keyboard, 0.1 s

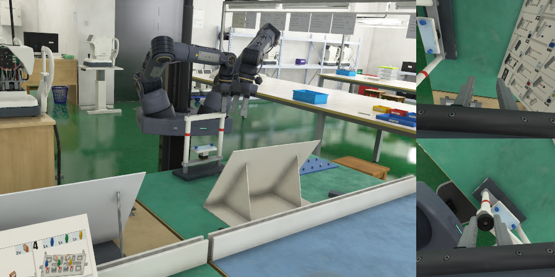R 95 341 1790, 0 100 0, 3 0 -100, 26. L 143 307 1570, -16 98 -14, 65 0 -76, 36. Base. Camera 1389, 2 26 96, 100 -7 0

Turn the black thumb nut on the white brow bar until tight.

R> e11 x26
